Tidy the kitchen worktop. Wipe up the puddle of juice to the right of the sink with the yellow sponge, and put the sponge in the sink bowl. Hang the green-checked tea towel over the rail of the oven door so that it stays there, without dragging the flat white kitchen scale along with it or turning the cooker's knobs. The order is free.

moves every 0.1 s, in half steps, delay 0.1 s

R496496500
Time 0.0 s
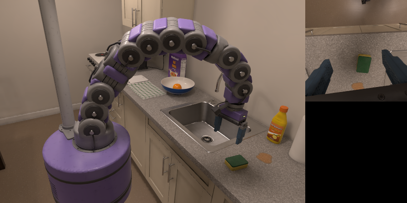C528 R580635425499600500440500580094e533536420

B504499499
B515496496
R501500502 B529491493
B542487490
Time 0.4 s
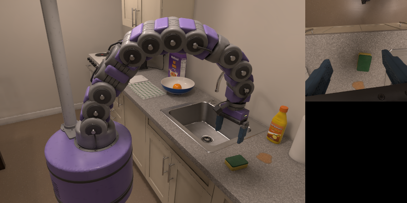C528 R581634426500600500441500581094e535536421

B550484488
B555483487
B553484487
B548486489
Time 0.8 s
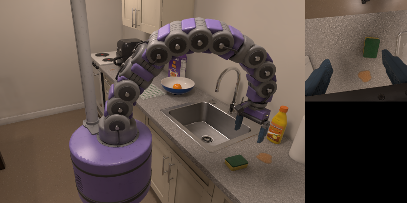C528 R606635428499600500444500583094e556537424

B538489491
B525493494
B511497497
hold
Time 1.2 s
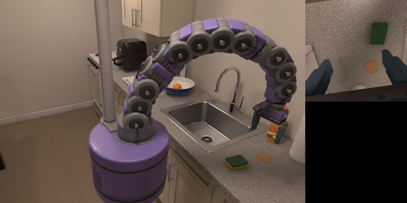C528 R621636428499600500446499584094e572536427

hold
hold
hold
hold
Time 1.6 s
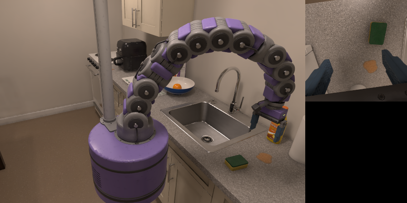C528 R620635429499600500446500584094e572536427

hold
hold
hold
hold
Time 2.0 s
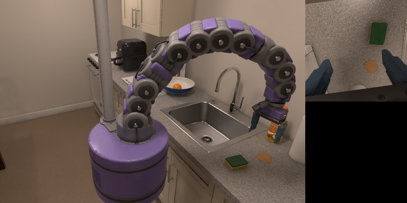C528 R620635429499600500446500584094e573536427

R493504504500502500492
R489516509
R483530518500506500500
R477544527500508500500
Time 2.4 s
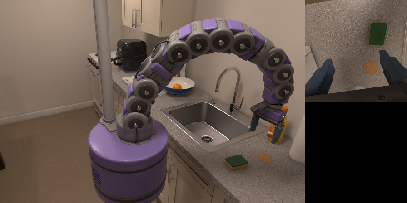C528 R619637430499600500447500585086e573537427

R474556534499510498500
R469568537501512497500
R467574541502514499500
R465572542502514499500
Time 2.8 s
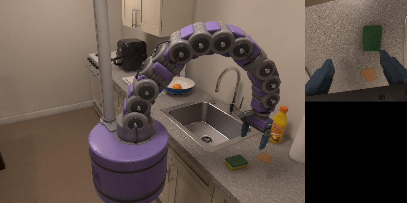C528 R613652437500600500455500589086e575542432

R463574543500514500500
R467572541499514498500
R472562535502512499500
R475550528502508499500
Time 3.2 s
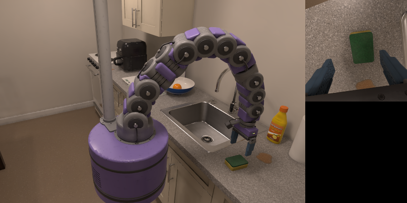C528 R607669446499600499464501593086e578552441

R484532520501506497500
R487518513
R493506507502502499500
hold
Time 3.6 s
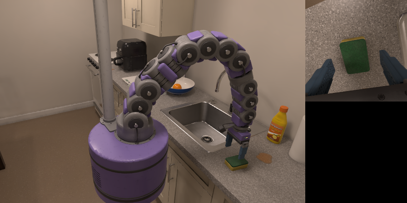C528 R604676450500600499468501595086e580558445

hold
hold
hold
R496496500
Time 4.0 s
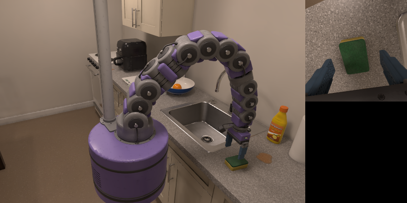C528 R604676450500600500469500595086e580558445

R494494502
hold
hold
hold
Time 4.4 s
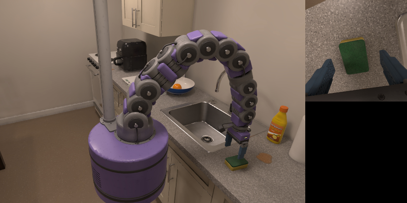C528 R603676450500600500468500595086e579558445

R504506502
R508516505
R514530507
R520542509
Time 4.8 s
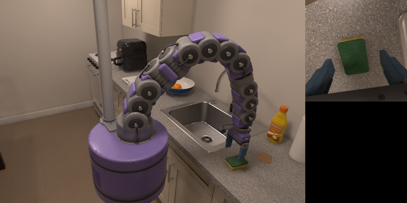C528 R605679451500600500468500595086e581560445

R522552507
R520554506500500500500
R509550503
R504538502499500498500
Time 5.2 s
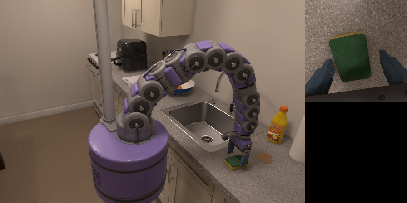C528 R609689452499600500468500595086e587570447

R498522501
R496512500
R498504501
hold
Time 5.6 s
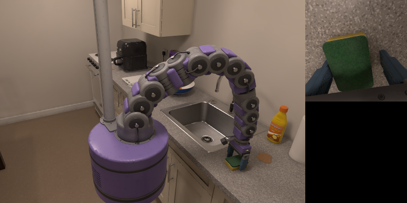C528 R610696452500600500468500595086e589576448

R498498501500500500460
R497496499500500500460
R497496499500500500460
hold
